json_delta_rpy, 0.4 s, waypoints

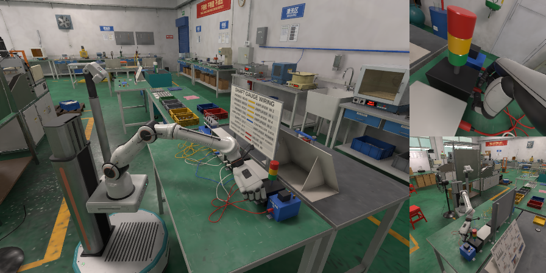R 842 -240 853, 27 10 -96, 37 -93 0, 6, tips 22 47 154, 25 85 156, 9 64 90, -15 61 80, -32 59 73. Base. Camera 575 -1025 1554, 1 91 -42, 100 -1 0

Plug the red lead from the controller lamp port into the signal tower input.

{"arm": {"position": {"x": -3.5, "y": -1.1, "z": 5.9}, "grip": 0.07, "thumb": {"thumb_x": 2.2, "thumb_y": -2.6, "thumb_z": 0.1}, "index": {"index_x": -0.4, "index_y": 3.7, "index_z": 0.1}, "middle": {"middle_x": -1.0, "middle_y": -1.6, "middle_z": 13.7}, "ring": {"ring_x": 0.1, "ring_y": -3.1, "ring_z": 11.9}, "little": {"little_x": 0.9, "little_y": -2.7, "little_z": 8.1}}}
